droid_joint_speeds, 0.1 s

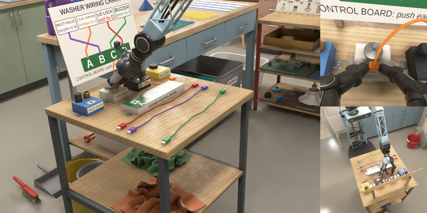R joints -18 60 -19 82 12 -2 97, 1019 58 73, 69 -11 -72, -10 -99 6, 14, tips 0 -20 176, 30 108 169, 0 18 178, -30 109 169. Torso joints 580. Base. Camera 40 1140 619, 53 -74 -41, -82 -57 -5

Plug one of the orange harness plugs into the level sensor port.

[0.07, -0.03, 0.11, 0.07, -0.01, -0.15, 0.00, 1.00, 0.000, 0.009, 0.000, 0.000, -0.018, 0.005, 0.000, 0.000, 0.000, 0.000, -0.010, 0.006, 0.000, 0.000, 0.000, 0.00]
